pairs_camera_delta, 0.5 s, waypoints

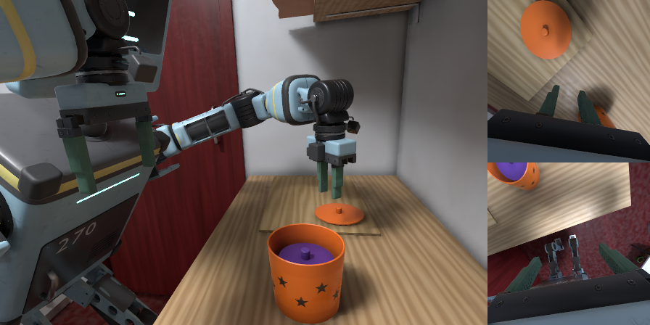R -178 11 397, 8 96 26, -33 27 -90, 110. L 197 63 622, 8 96 26, 36 22 -91, 36. Base. Camera 372, -8 -96 -26

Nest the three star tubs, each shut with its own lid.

L: position x=+66 y=+21 z=+123 rotation rx=+0.0 ry=+0.0 rz=+0.1
